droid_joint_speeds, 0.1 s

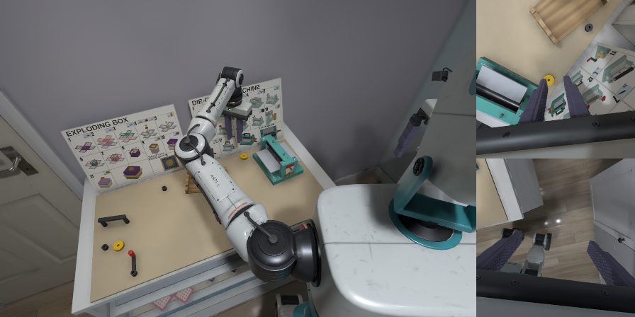R joints 123 51 -95 111 -63 102 -119, 380 -221 257, 0 0 -100, 2 -100 0, 128. L joints 92 40 -79 61 84 -102 -3, 583 347 142, 0 3 -100, 40 92 3, 32. Torso joints 347. Base. Camera -136 272 784, 68 6 -73, 3 -100 -6

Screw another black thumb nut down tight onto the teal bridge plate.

[-0.01, 0.01, 0.00, 0.02, -0.01, -0.01, 0.00, 0.00, -0.11, 0.49, -0.05, 0.18, 0.06, 0.17, 0.44, 0.75, 0.005, 0.000, 0.000, 0.00]
